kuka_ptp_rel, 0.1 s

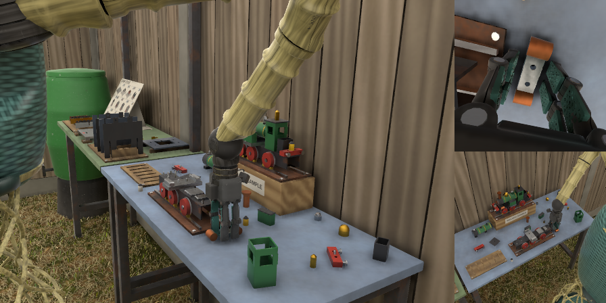R joints 108 40 26 123 -111 -40 -77, 534 -254 22, 1 0 -100, -32 -95 0, 42. Torso joints 792. Base. Camera -166 -903 484, 71 65 -26, 68 -73 2

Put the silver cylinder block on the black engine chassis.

PTP_REL {A1 0.04, A2 -0.05, A3 -0.03, A4 -0.06, A5 0.19, A6 0.02, A7 -0.13}
GRIP(12.8)
